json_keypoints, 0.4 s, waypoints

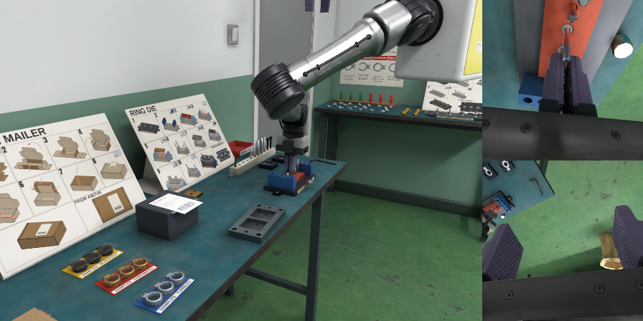R 598 -170 1393, 0 0 -100, 0 -100 0, 94. L 337 283 871, 3 1 -100, -96 -29 -4, 5. Base. Camera -418 1217 1271, 69 -65 -31, -68 -73 0
{"right": {"points": [597.8, -169.6, 1513.5, 597.9, -112.6, 1393.4, 597.9, -226.6, 1393.5]}, "left": {"points": [333.1, 281.2, 991.4, 325.4, 279.3, 871.0, 348.9, 286.3, 871.9]}, "base": [0.0, 0.0, 0.000]}

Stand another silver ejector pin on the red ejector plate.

{"right": {"points": [597.7, -169.7, 1513.5, 597.7, -112.7, 1393.5, 597.7, -226.7, 1393.5]}, "left": {"points": [339.0, 282.8, 990.5, 322.3, 278.4, 870.5, 355.4, 288.3, 870.5]}, "base": [0.0, 0.1, 0.000]}
